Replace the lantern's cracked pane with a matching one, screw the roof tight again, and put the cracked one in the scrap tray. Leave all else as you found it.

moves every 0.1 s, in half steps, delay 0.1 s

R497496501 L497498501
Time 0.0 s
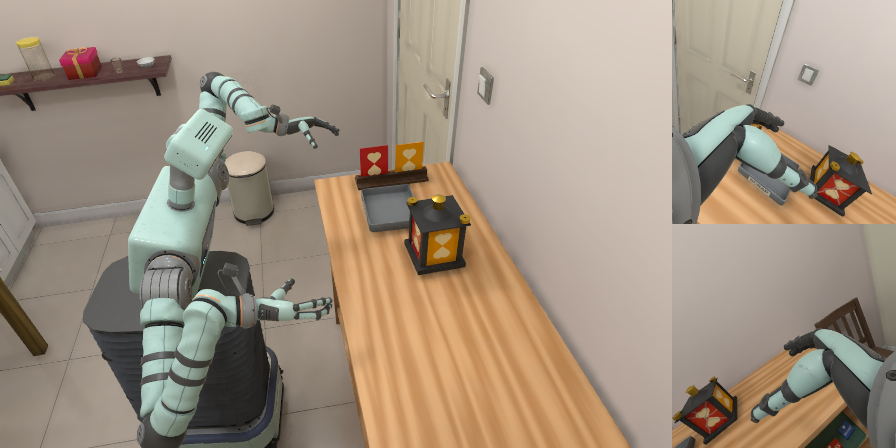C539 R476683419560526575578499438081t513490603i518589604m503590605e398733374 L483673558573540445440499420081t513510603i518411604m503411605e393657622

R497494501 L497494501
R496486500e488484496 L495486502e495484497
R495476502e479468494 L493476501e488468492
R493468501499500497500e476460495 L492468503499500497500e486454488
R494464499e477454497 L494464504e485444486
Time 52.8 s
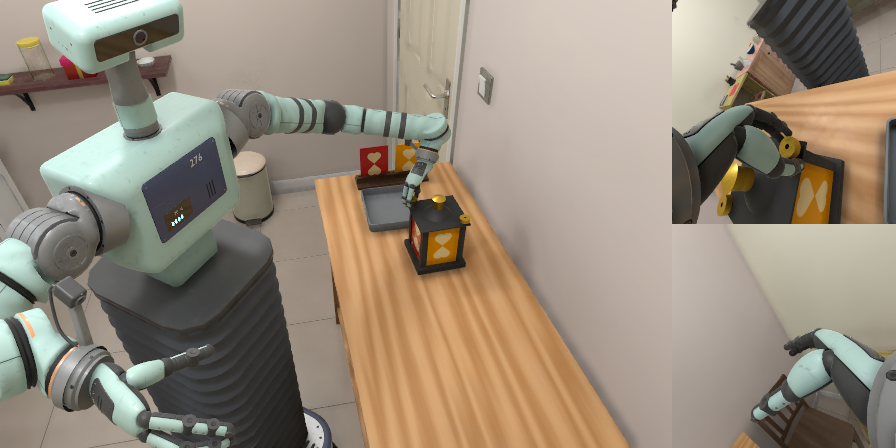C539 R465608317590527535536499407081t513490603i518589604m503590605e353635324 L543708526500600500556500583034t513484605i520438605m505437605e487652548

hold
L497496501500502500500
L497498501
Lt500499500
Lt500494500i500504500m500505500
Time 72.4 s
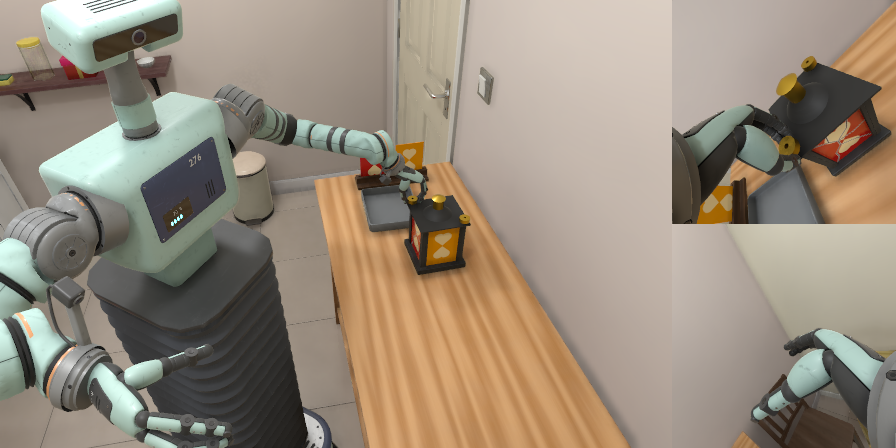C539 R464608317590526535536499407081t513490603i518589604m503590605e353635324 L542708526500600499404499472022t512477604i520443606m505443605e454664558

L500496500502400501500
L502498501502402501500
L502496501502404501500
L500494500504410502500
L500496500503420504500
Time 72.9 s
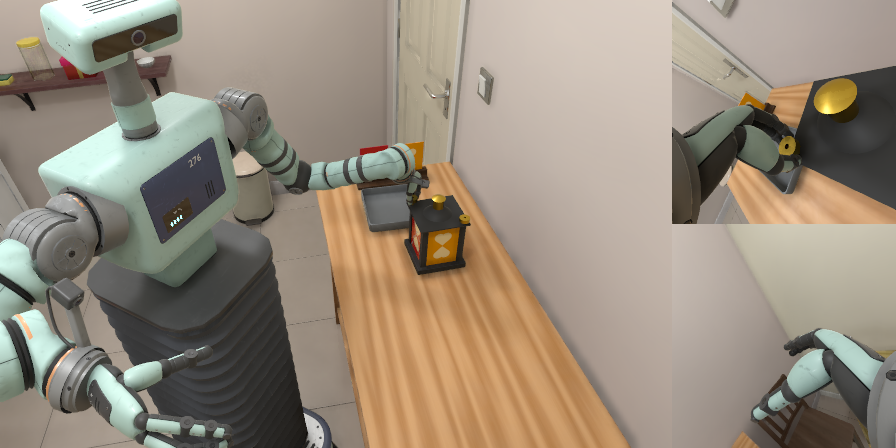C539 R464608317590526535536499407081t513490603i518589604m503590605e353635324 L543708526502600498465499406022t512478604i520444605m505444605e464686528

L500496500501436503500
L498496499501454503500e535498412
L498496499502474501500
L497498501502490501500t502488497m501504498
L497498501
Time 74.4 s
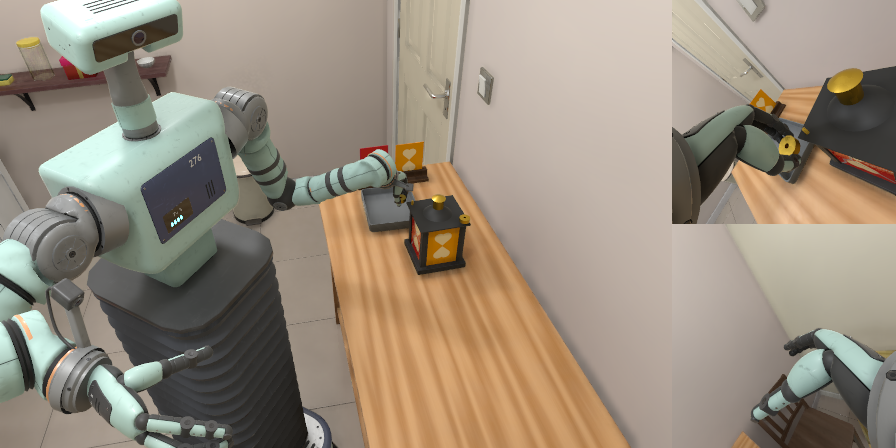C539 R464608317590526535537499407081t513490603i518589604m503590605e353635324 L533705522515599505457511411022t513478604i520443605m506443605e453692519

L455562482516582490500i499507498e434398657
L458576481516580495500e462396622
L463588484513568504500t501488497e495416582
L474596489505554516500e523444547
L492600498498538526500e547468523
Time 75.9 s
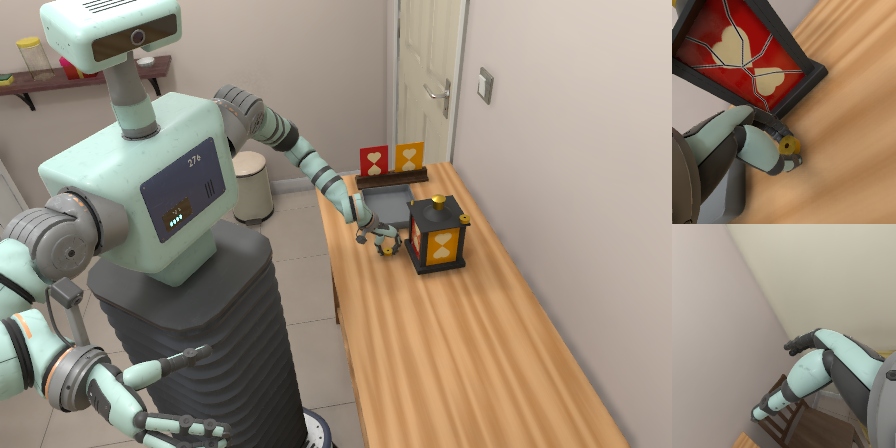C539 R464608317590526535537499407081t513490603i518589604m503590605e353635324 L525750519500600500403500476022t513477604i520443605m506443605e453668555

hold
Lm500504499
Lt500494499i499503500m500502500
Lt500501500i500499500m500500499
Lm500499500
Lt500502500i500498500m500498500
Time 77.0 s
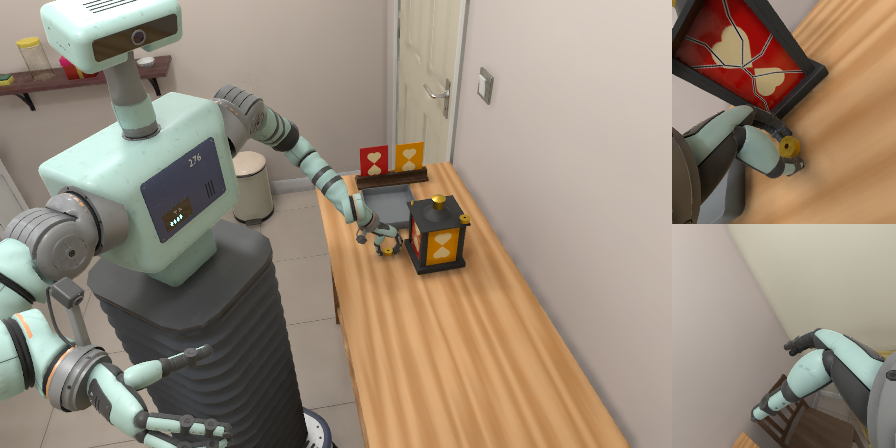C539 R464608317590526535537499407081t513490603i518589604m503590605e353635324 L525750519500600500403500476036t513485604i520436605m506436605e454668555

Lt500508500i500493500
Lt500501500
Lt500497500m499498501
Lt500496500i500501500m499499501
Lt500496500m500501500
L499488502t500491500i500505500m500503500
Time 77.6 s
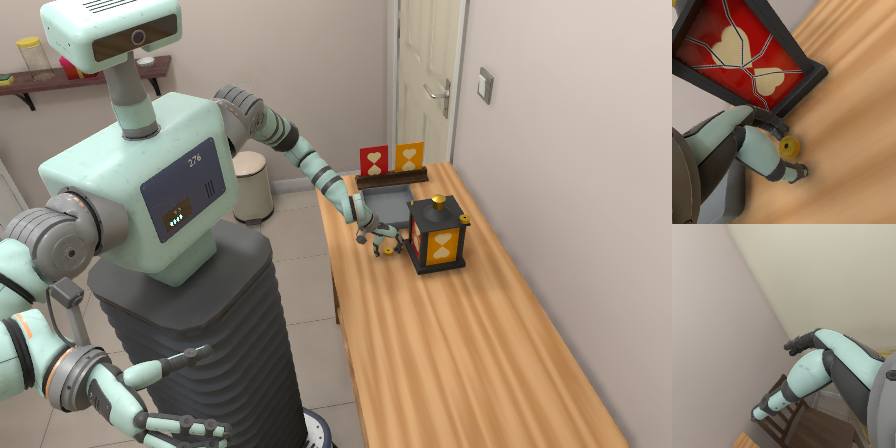C539 R464608317590526535537499407081t513490603i518589604m503590605e353635324 L525750519500600500403500476048t513491604i520428605m505433605e453668555

L499472502t500487499i500507500m500506499
L495452502t500486498i500508500
L487432503t500505500i500501500m500496500e497456532
L486414502i500498500e500444536
L487406500m500495501e501440534
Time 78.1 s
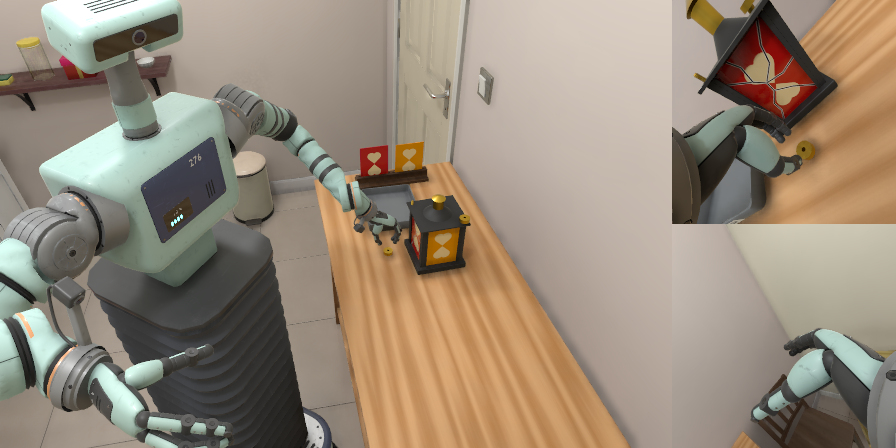C539 R464608317590526535537499407081t513490603i518589604m503590605e353635324 L523738519500600500403500476034t513482604i520434605m505435605e453662560

L492402494
L502402487
L516408477499502502500
L532418467
L550434458500504500500e562482488
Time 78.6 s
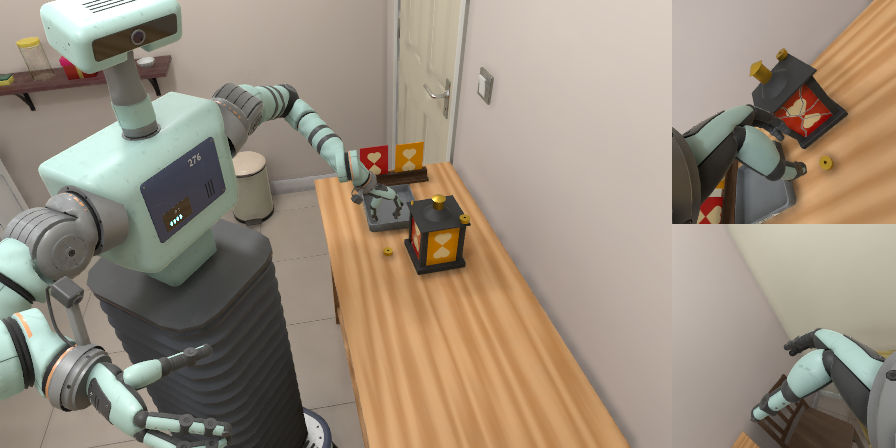C539 R464607317590526535536499407081t513490603i518589604m503590605e353635324 L524712516500600499403500477044t513489604i520432605m505432605e455647567

L565452450500508500500
L577460453500512500500
L582462460500518500500
L586464471500530500500
L587464483500544500500
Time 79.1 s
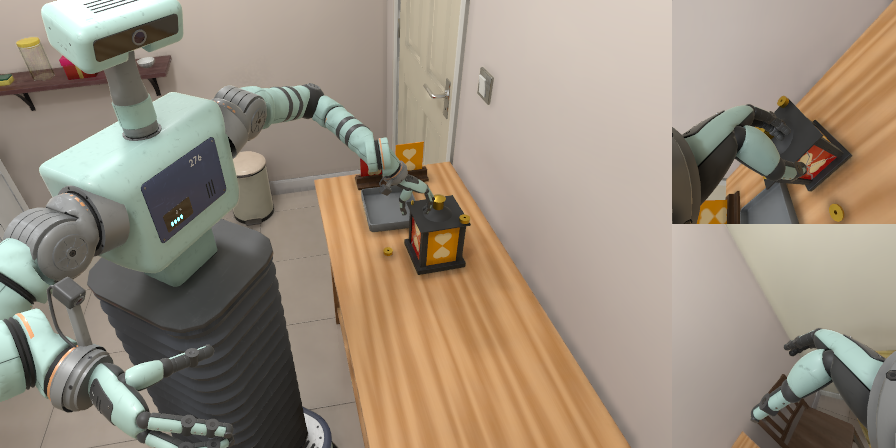C539 R464608317590526535536499407081t513490603i518589604m503590605e353635324 L544700504499600500401499489044t513489604i520432605m505432605e473645560

L583466494498556499500
L574472503498568499500
L565480508498576499500e530484484
L557488510498578499500e530508475
L547500508498578499500e532534462
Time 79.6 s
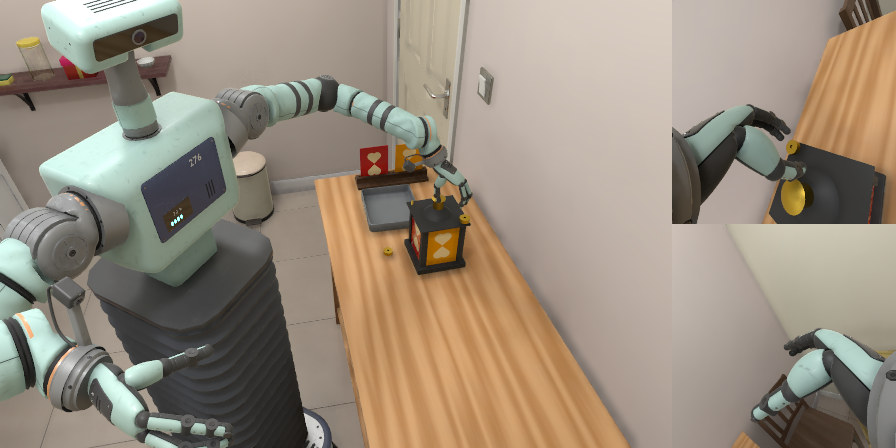C539 R464608317590526535536499407081t513490603i518589604m503590605e353635324 L565693503498600500412498548044t513489604i520432605m505432605e485638556

L540510504499578497500
L530520502499580497500
L521528502501582498500
L511528501501570498500
L504524502500554500500
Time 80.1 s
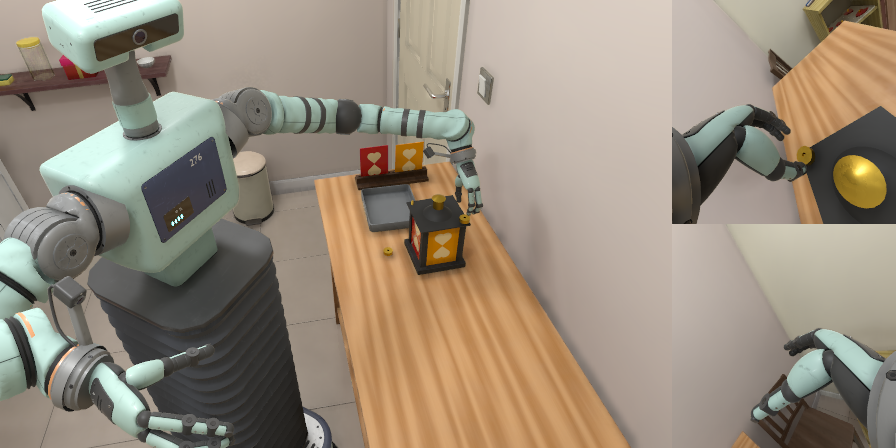C539 R464608317590526535536499407081t513490603i518589604m503590605e353635324 L574699504499600500469500595044t513489604i520432605m505432605e497648540

L499516502502536501500
L497508501503520499500
L496502503501508498500
hold
hold
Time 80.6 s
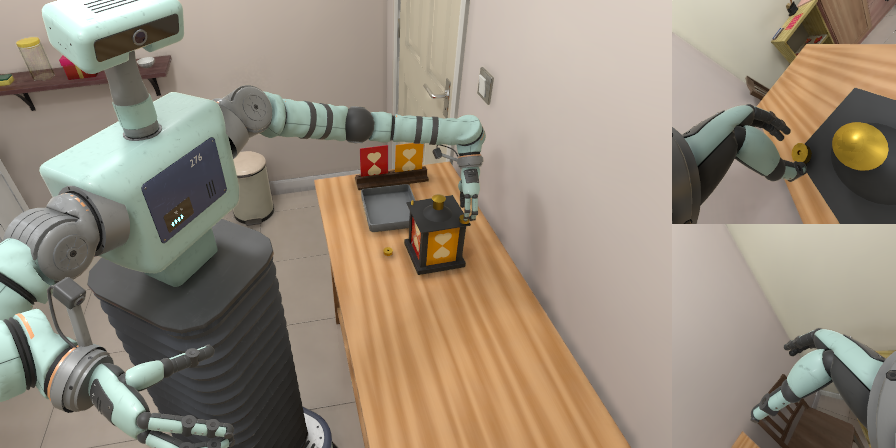C539 R464608317590526535537499407081t513490603i518589604m503590605e353635324 L575702504500600500493500600044t513489604i520432605m505432605e505648528

hold
L497500501
L497506501
L499512502
L499518502
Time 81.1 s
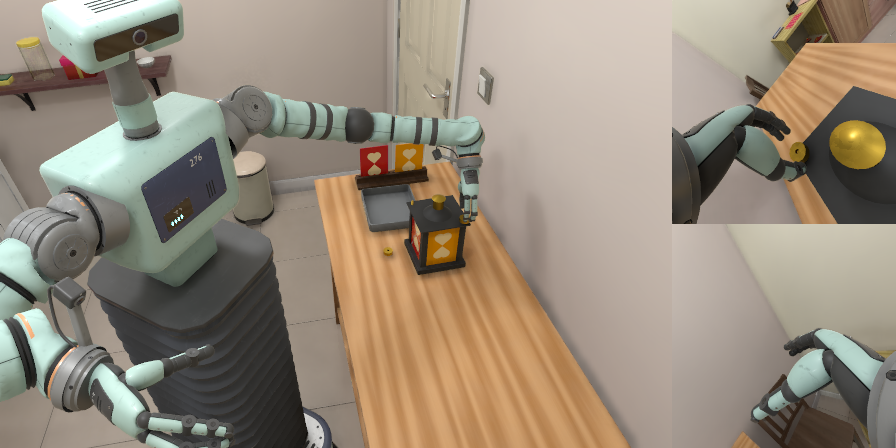C539 R464608317590526535537499407081t513490603i518589604m503590605e353635324 L575704504500600500493500600044t513489604i520432605m505432605e505648528

L497520501
L497514501
L499510502
L499506502
L497502501
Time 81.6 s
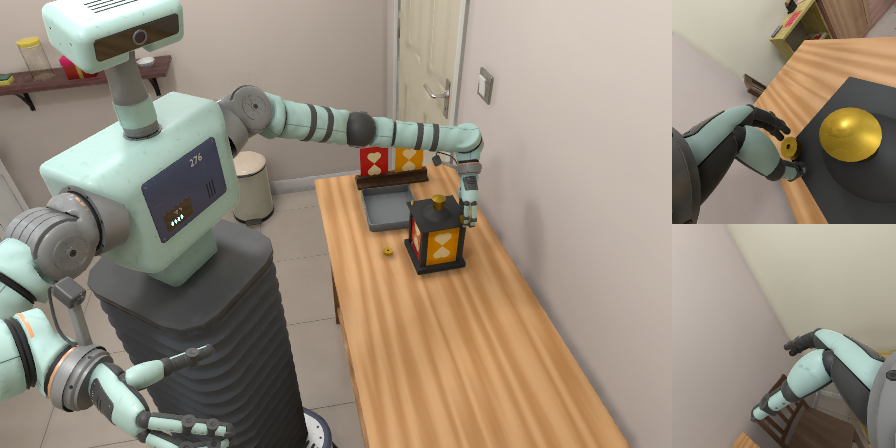C539 R464608317590526535537499407081t513490603i518589604m503590605e353635324 L575709504500600500493500600044t513489604i520432605m505432605e506650525

hold
hold
Lt500497500i500503500m500503500
Lt500491500i500508500m500508500
Lt500488500i500512500m500512500
Lt500497500i500501500m500501500
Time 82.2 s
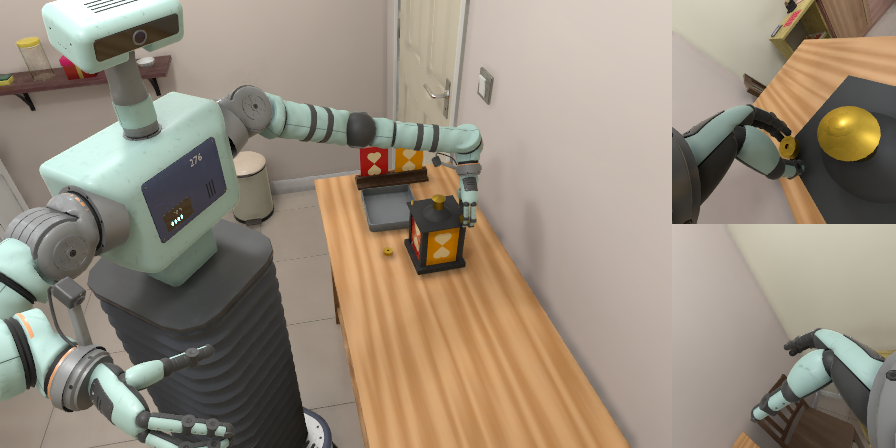C539 R464608317590526535537499407081t513490603i518589604m503590605e353635324 L575709504500600500493500600034t513484604i520437605m505437605e506650525

Lt500492498i500503499m500504498
Lt501486496i499507498m500507497
Lt501483495i499510498m500509497
Lt501485496
L498496499500496500500
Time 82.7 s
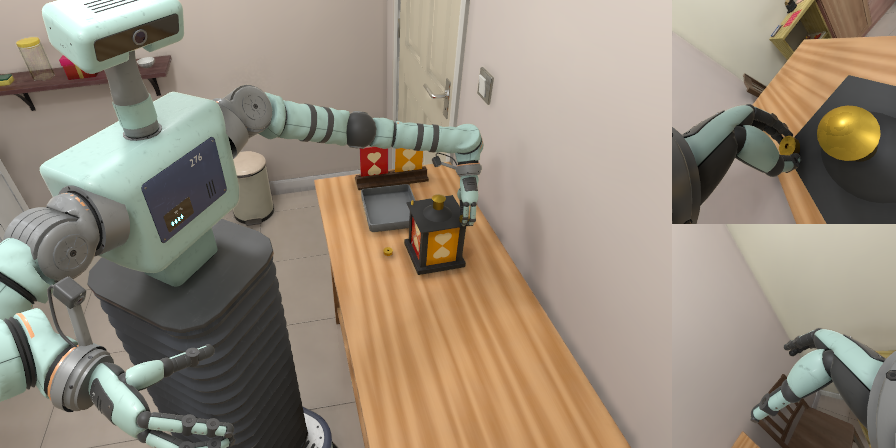C539 R464608317590526535537499407081t513490603i518589604m503590605e353635324 L575709504500600500493500600022t513476603i520442605m506442604e506650525

L498498499502468501500
L497498501502438501500m499506499
L497496501501422498500t502485496
L497498501499414497500
L500498500498414499500
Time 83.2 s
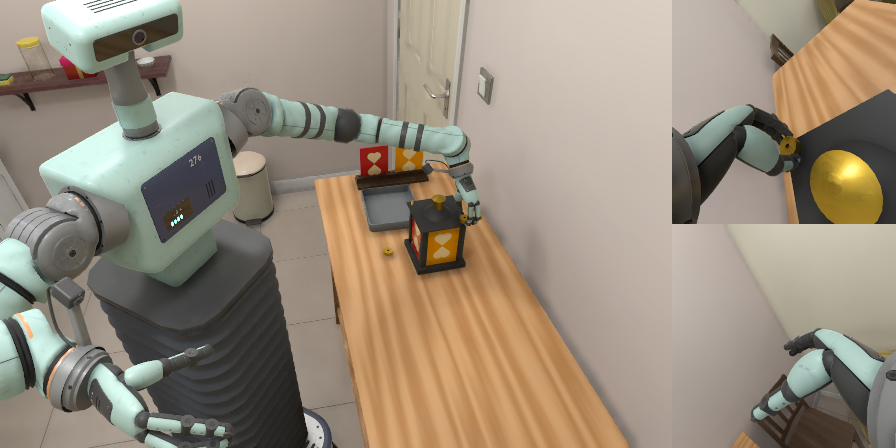C539 R464608317590526535537499407081t513490603i518589604m503590605e353635324 L575709504499600502447498585021t513476604i520442605m505443605e497653537

L500498500498420499500
L498498499499426497500
L498498499500428500500
L500498500500426500500
L500498500498420499500
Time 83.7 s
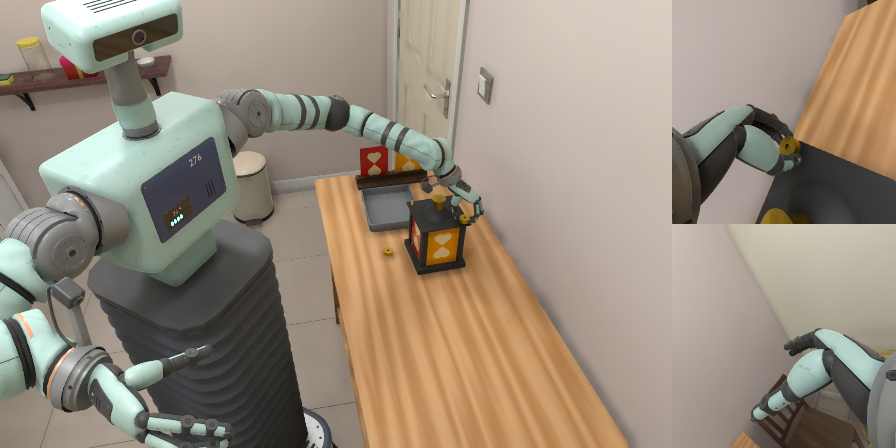C539 R464608317590526535537499407081t513490603i518589604m503590605e353635324 L575709504499600500404499527021t513476604i520442605m505443605e491648547

L502498501500408500500
L502498501500400500500
L501498503501398498500
L501498503503394499500
L501498503502394501500
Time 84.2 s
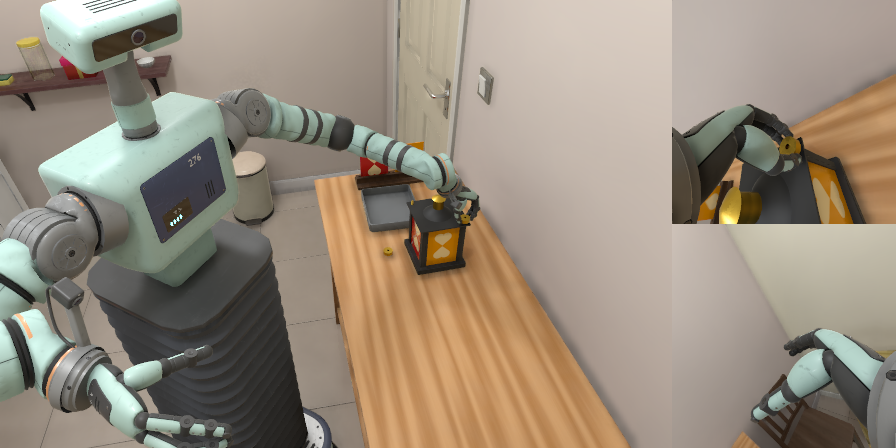C539 R464608317590526535536499407081t513490603i518589604m503590605e353635324 L575709504500600498419499441021t513477604i520443605m505444605e494658537

L501498503502396501500
L501496503501398503500
L499496502501406503500
L497498501503430504500
L496498503503456504500
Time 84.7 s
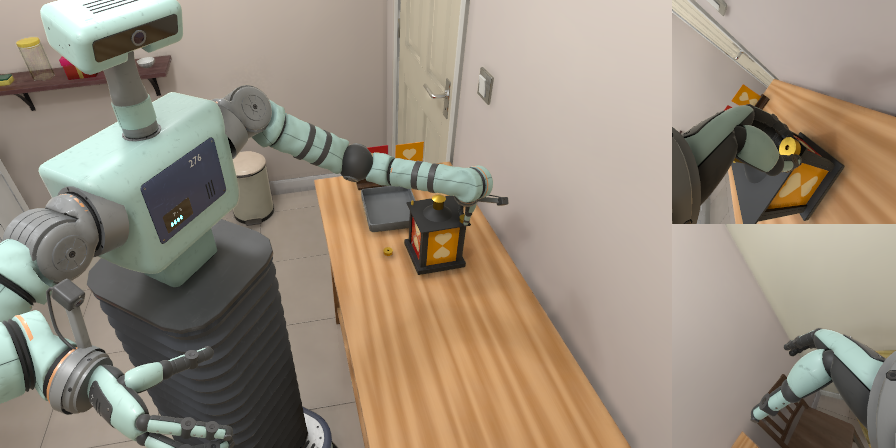C539 R464608317590526535536499407081t513490603i518589604m503590605e353635324 L575709503501600499499499400021t512477604i520444605m504443605e503664509

L496498503502480501500
L496498503500494500500
hold
hold
Lt501488496i499504499m501504498
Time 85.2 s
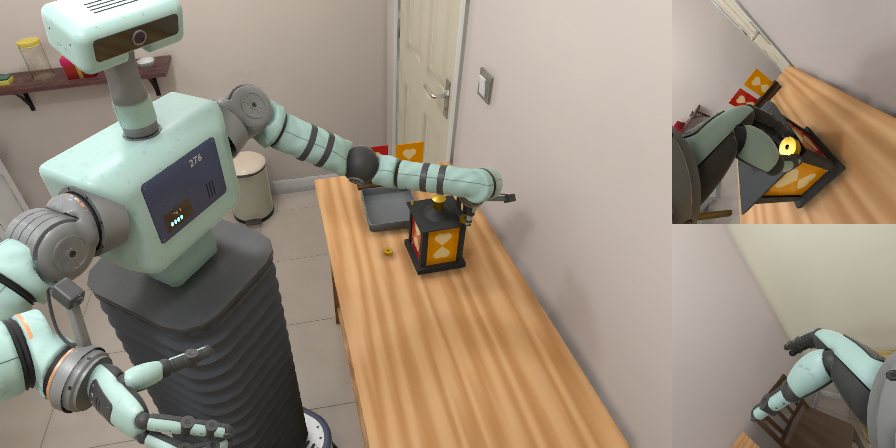C539 R464608317590526535536499407081t513490603i518589604m503590605e353635324 L575709503501600499513499401021t513477604i520443605m505443605e506661502

Lt500496499i500501500m500501500
Lt500501500i500499500m500499500
Lt500501500i500499500
Lt500502500i500498500m500498500
Lt500502500i500498500m500497500
Lt500504500i500497500m500496500
Lt500503500i500498500
Lt500503500
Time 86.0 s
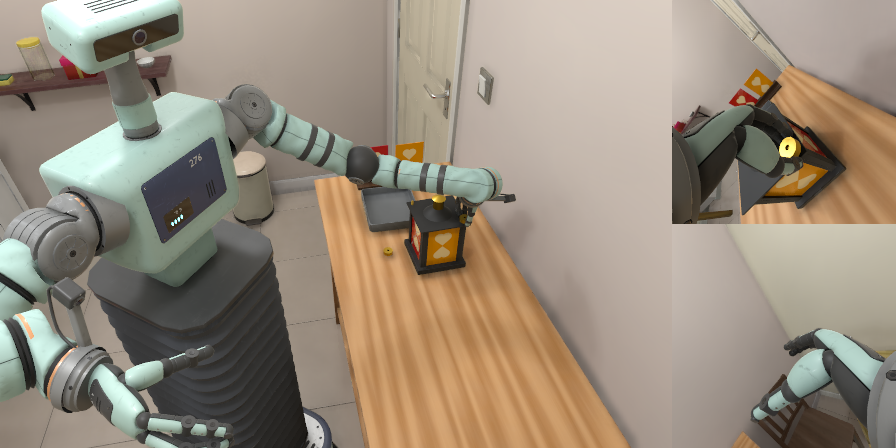C539 R464608317590526535537499407081t513490603i518589604m503590605e353635324 L575709504500600499513499401030t512482604i520439605m505439605e506661502

Li500499500
L497496501500506500500i500499500
L499496502500542500500i500499500m501499500
L499498502500580500500e466522586
L496498503500596500500
L496498504499598502500
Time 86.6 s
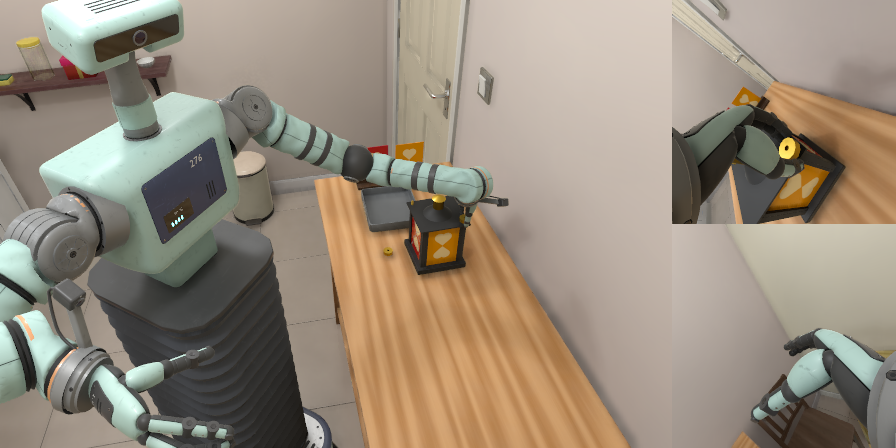C539 R464608317590526535537499407081t513490603i518589604m503590605e353635324 L575709503501600500481500402034t512484604i520438605m505437605e502664512

L496498503499598502500
L498498499497598501500
L500498500497600501500e474454585
L499498502497598501500
L499496502498594499500
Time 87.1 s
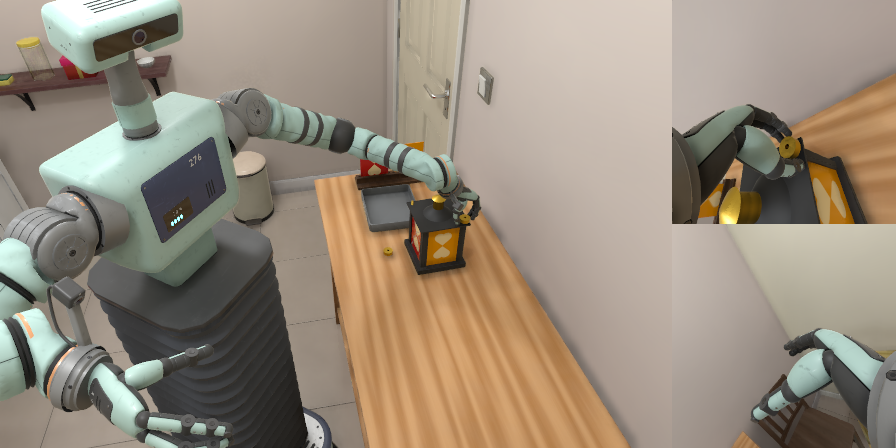C539 R464608317590526535537499407081t513490603i518589604m503590605e353635324 L575709504499600500410499457034t512484604i520438605m506437605e493658537

L499496502498590499500
L498496504497582501500
L501494503497574501500
L501494503498568499500
L501494503498566499500
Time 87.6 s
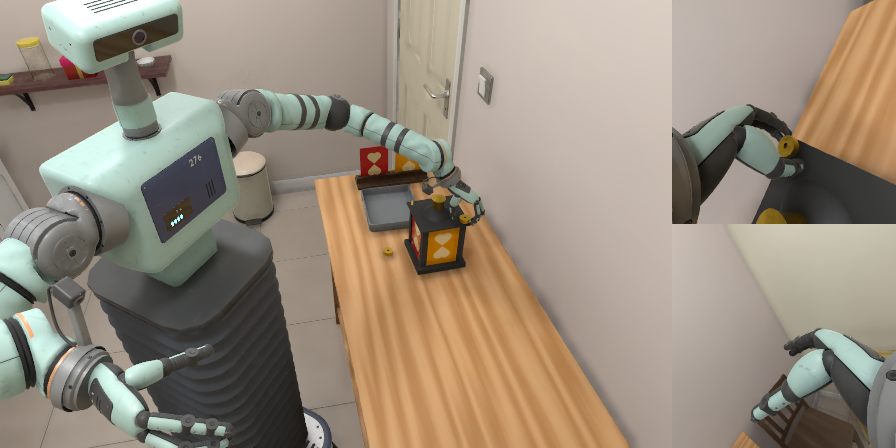C539 R464608317590526535537499407081t513490603i518589604m503590605e353635324 L575709504499600501407499537034t512484604i520438605m506437605e491648547

L501496503500570500500
L500496500500580500500
L498496499500590500500
L498496499500590500500
L498496499498570499500
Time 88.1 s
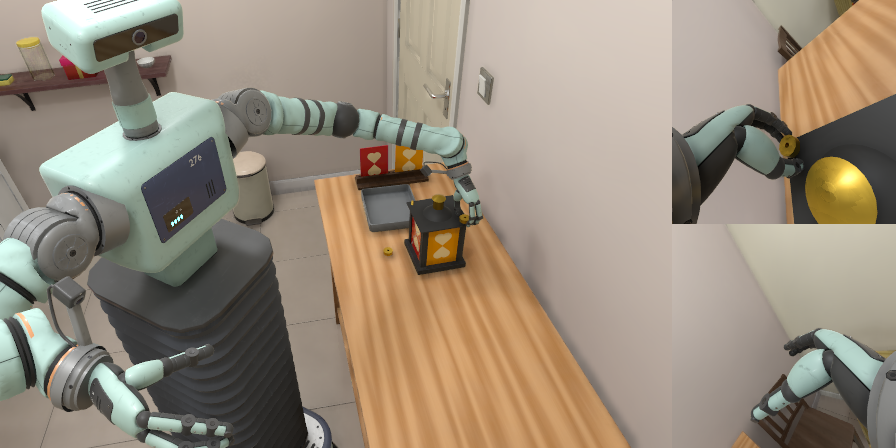C539 R464608317590526535536499407081t513490603i518589604m503590605e353635324 L575709504499600501455499589034t512484604i520438605m506437605e497651538

L498496499500546500500
L497496501502522501500
hold
hold
L497496501
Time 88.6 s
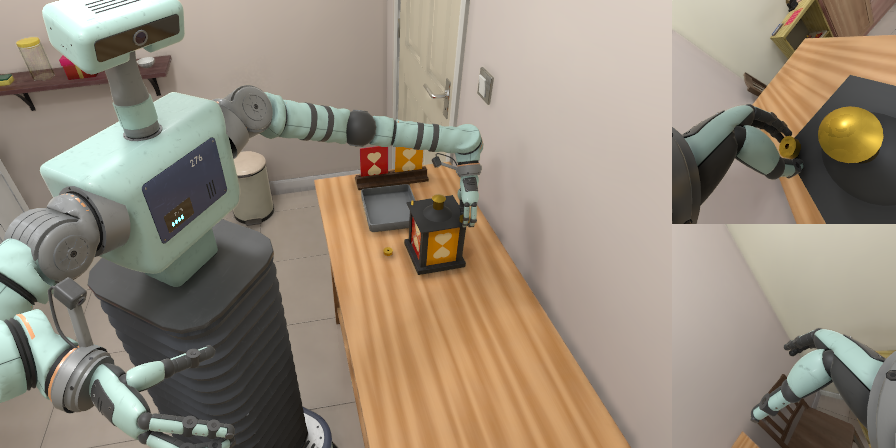C539 R464608317590526535537499407081t513490603i518589604m503590605e353635324 L575709504500600500492500600034t512484604i520438605m506437605e506649526

Lt500498500i500502500m500502500
Lt500495500i500504500m500504500
Li500504500m500504500
Lt500496500i500504500m500504500
Lt500497500i500504500m500504500
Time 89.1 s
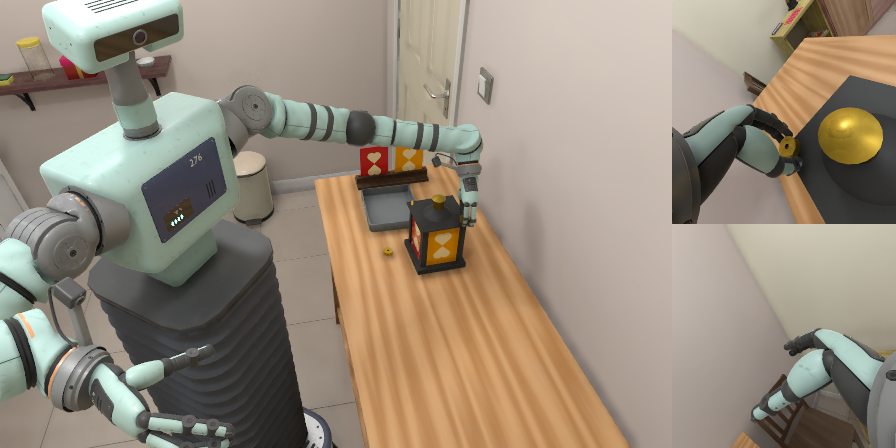C539 R464608317590526535536499407081t513490603i518589604m503590605e353635324 L575709504500600501492499600027t512480604i520441605m506440605e506649526

Lt501497500i500502500m500501500
Lt501493498i499503499m500502499
Lt501492498i499503499m500503499
L497496501500494500500t501490498i499506499m499505499
L499496502500468500500
L499496502500438500500
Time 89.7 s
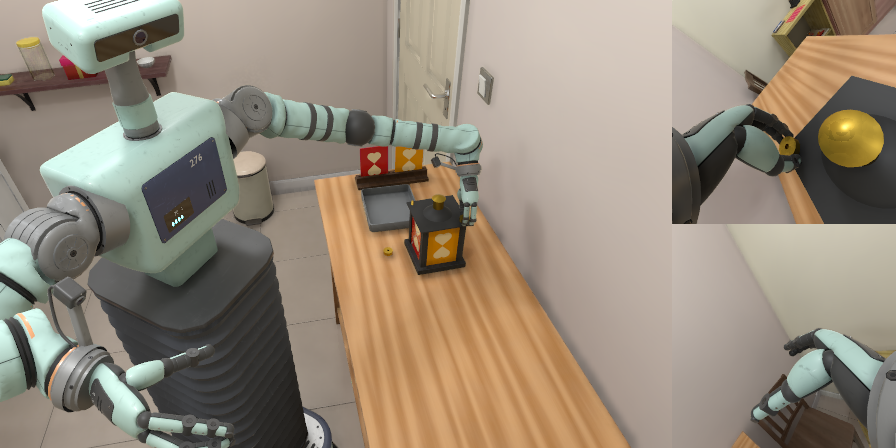C539 R465608317590526535537499407081t513490603i518589604m503590605e353635324 L575709504499600501486499599022t513477604i520443605m505443605e505649527

L496496503500420500500t500490497i499507498m500505498
L496498503499414497500t500489497
L497498501499418497500t500488497i499508498m500506498
L498496499498424499500
L498496499498428499500
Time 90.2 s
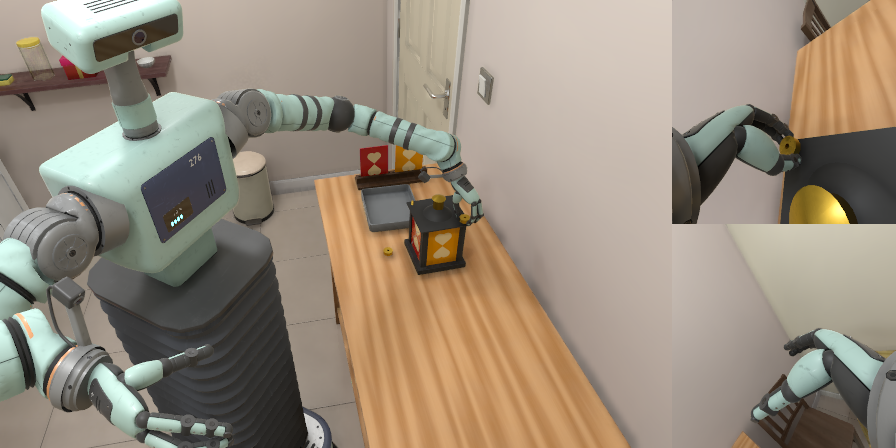C539 R464608317590526535537499407081t513490603i518589604m503590605e353635324 L575709504499600501423499564021t513477604i520443605m505443605e493648544

L497498501498432499500
L497498501500430500500e496512498
L499496502500424500500
L499496502501412498500
L499496502501402498500
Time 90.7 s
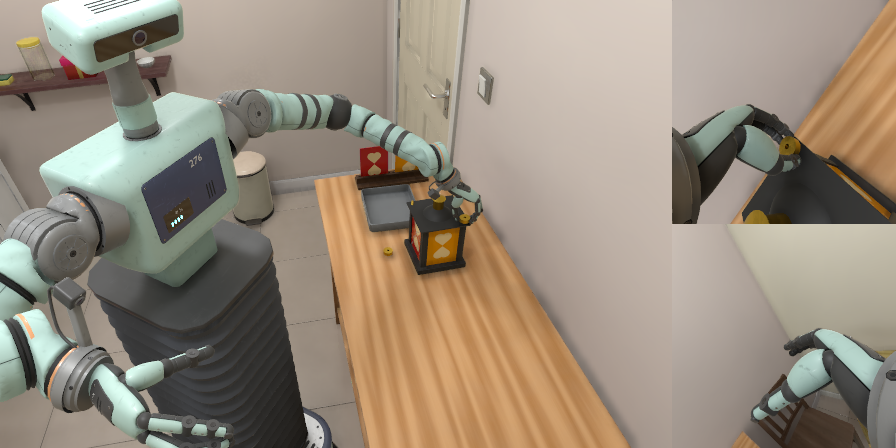C539 R464608317590526535536499407081t513490603i518589604m503590605e353635324 L575709504499600500400499499021t512477604i521443605m505444605e492647546

L499496502501398498500
L499496502500396500500
L499496502500396500500
L499496502503396499500
L499496502503396499500t501489497i499505499m500503499
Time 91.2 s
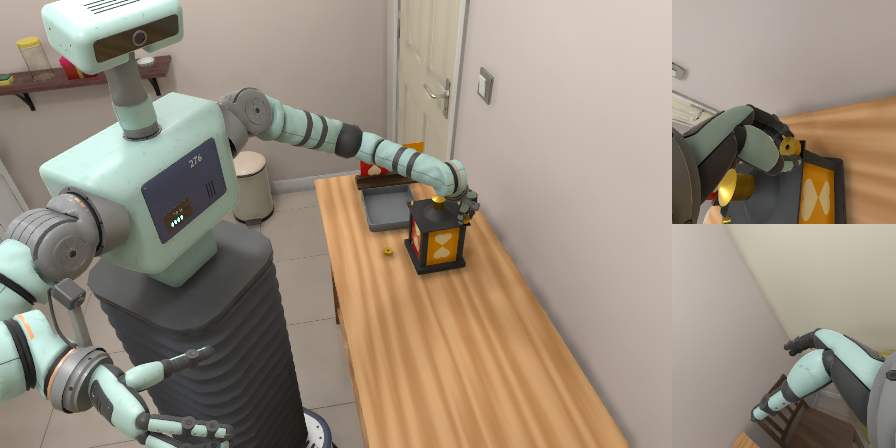C539 R464608317590526535536499407081t513490603i518589604m503590605e353635324 L575709504500600499445499416021t512478605i520444605m505444605e498659529

L497496501500402500500i499504499
L497496501500428500500t502490498
L496498503502456501500
L496496503500478500500
hold
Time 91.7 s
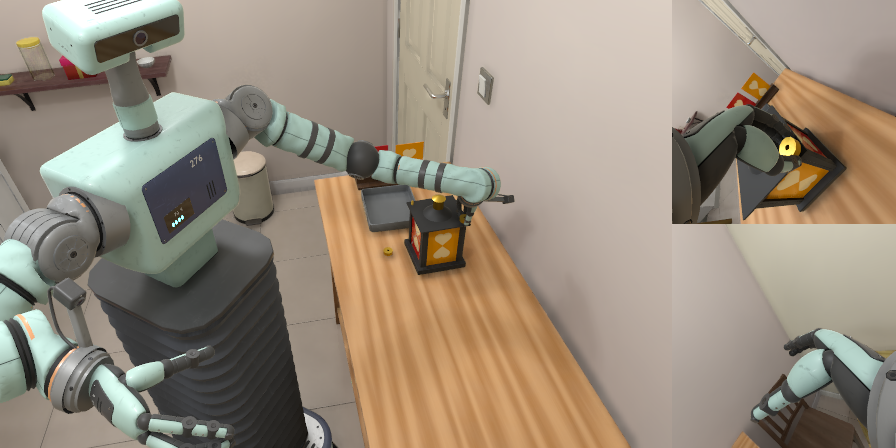C539 R464608317590526535536499407081t513490603i518589604m503590605e353635324 L575709504500600500510500400022t512478604i520444605m505444605e506660506

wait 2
Lt501493498i499503499m500502499
Lt500497500i500501500m500501500
Lt500501500i500499500m500499500
Lt500501500i500499500m500499500
Lt500502500i500498500m500498500
Lt500502500i500498500m500497500
Lt500505500i500495500m500495500
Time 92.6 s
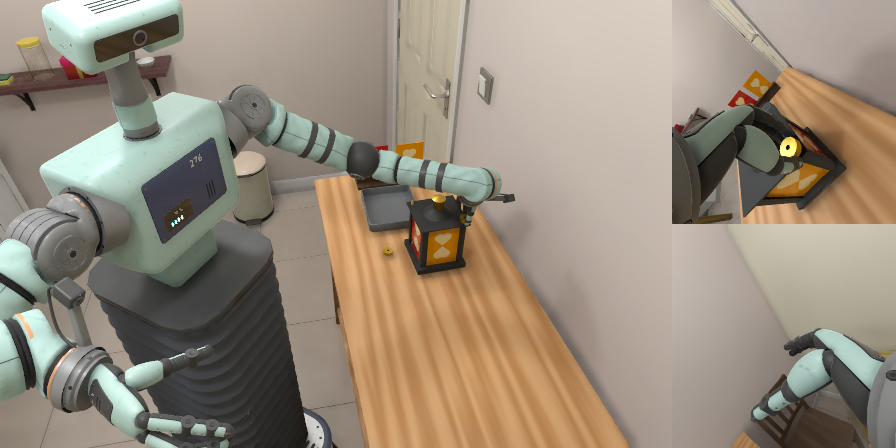C539 R464608317590526535537499407081t513490603i518589604m503590605e353635324 L575709504500600499511499401026t512481605i520442606m505442605e507660505

Lt501504500
Lt501502500
hold
L499498502500506500500
L499498502500542500500
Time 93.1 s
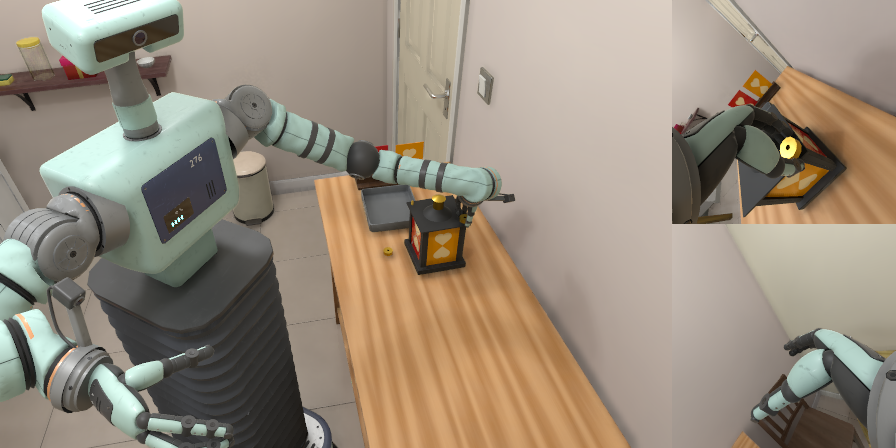C539 R464608317590526535537499407081t513490603i518589604m503590605e353635324 L575709504500600499510499401034t513484605i520437606m505437605e507660505

L498496504500578500500e468512587
L496498503500594500500
L496498503500600500500
L496498503499600502500
L497498501497600501500
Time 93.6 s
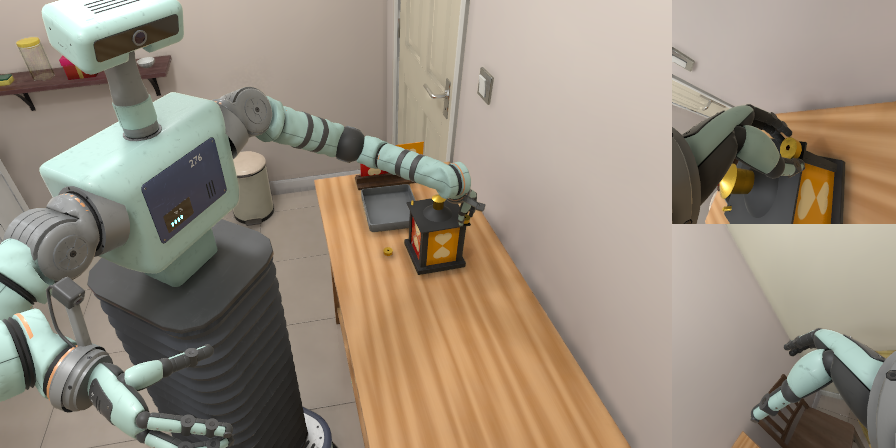C539 R464608317590526535537499407081t513490603i518589604m503590605e353635324 L575709504500600500437500422034t513484605i520437606m505437605e499660526

L500498500497600501500e473454578
L499498502498598499500
L499496502498594499500
L499496502497588501500
L499496502497578501500
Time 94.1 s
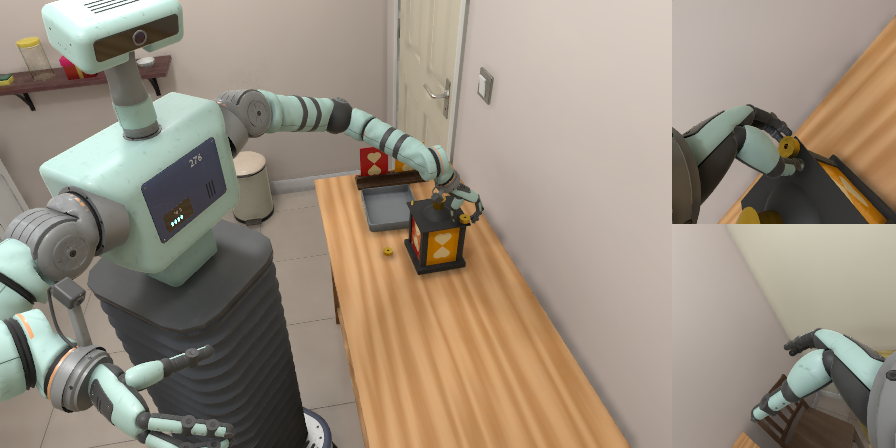C539 R464608317590526535537499407081t513490603i518589604m503590605e353635324 L575709504499600501400499503034t513484605i520437606m505437605e492649545

L501494503498570499500
L501494503498566499500
L501494503498564499500
L499496502500570500500
L499496502500578500500
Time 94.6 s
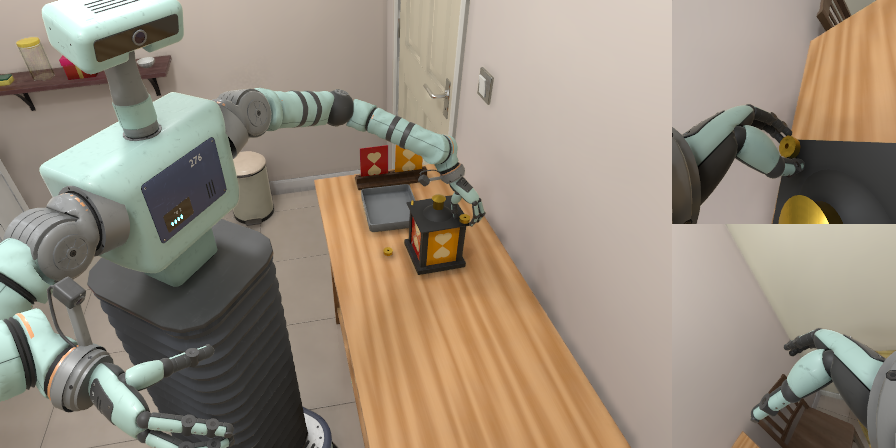C539 R464608317590526535537499407081t513490603i518589604m503590605e353635324 L575709504499600501423499564034t513484605i520437606m505437605e493645547

L500496500499588502500
L500496500499592502500
L499496497498572499500
L497496496500544500500
L496496500503520499500
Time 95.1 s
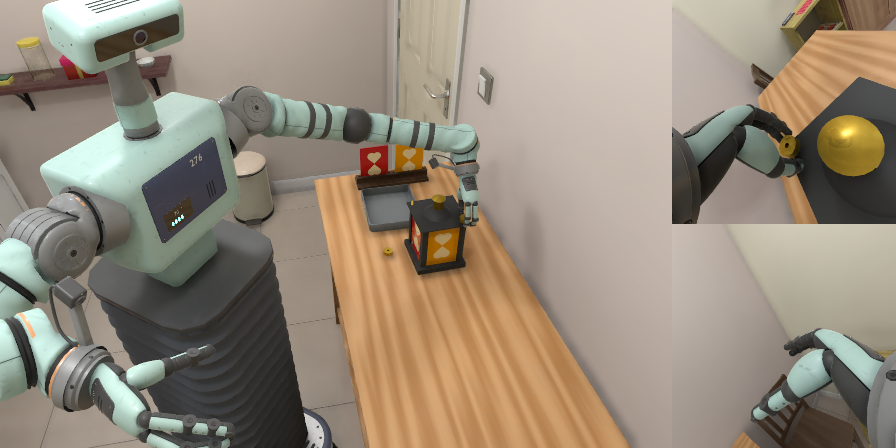C539 R465608317590527535536499407081t513490603i518589604m503590605e353635324 L575709504500600499485500599034t513484605i520437606m505437605e503649530

L495494502503506499500
hold
hold
hold
L500498500
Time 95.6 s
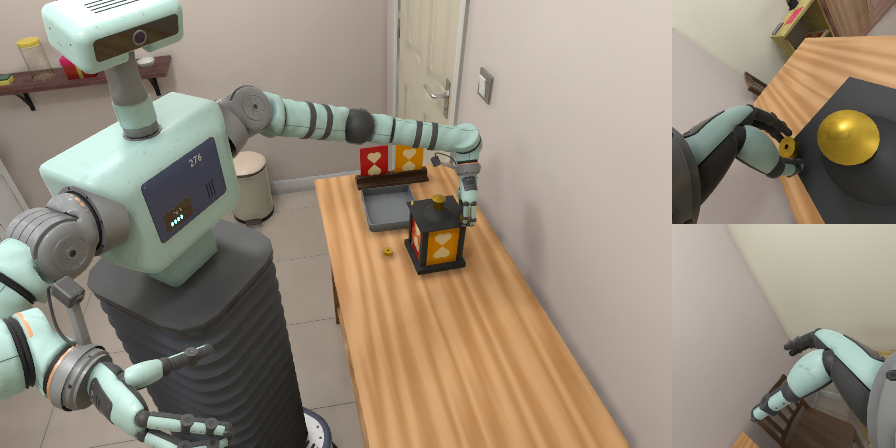C539 R464607318590526535537499407081t513490603i518589604m503590605e353635324 L575709504500600501491499600034t513484605i520437606m505437605e505649527

Lt500493500i500506500m500505500
hold
Li500506500m500505500
Lt500497499i499502499m500501499
Lt501494498i499504499m500502499
Lt501490497i499505498m500504498
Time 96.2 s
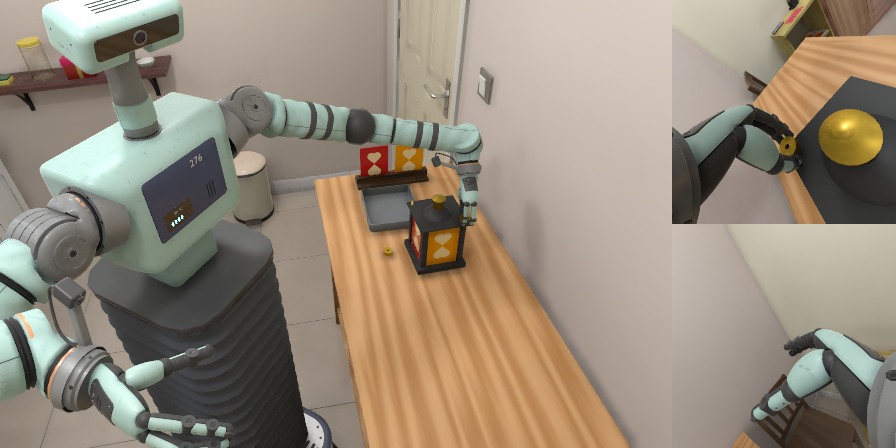C539 R464608317590526535537499407081t513490603i518589604m503590605e353635324 L575709504500600501491499600024t513478605i520442605m505442605e505648527

L499496502500482500500i499506499
L497496501500450500500
L497496501500426500500t501491498i499506499m500504499
L499496502499416497500t500489497i499507498m500505499
L497496501499416497500
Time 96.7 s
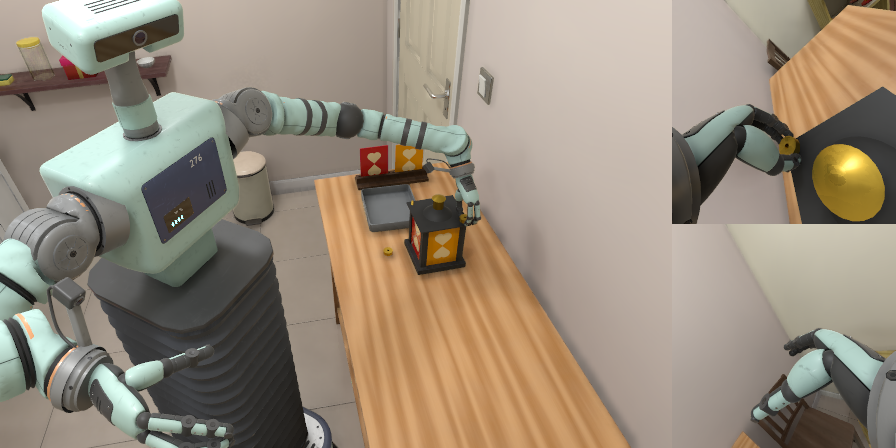C539 R464608317590526535537499407081t513490603i518589604m503590605e353635324 L575709504499600501452498587022t513477604i520442605m505443605e498649537

L498496499498422499500
L500496500498428499500
L500496500499434497500
L498498499498434499500
L499496502498428499500
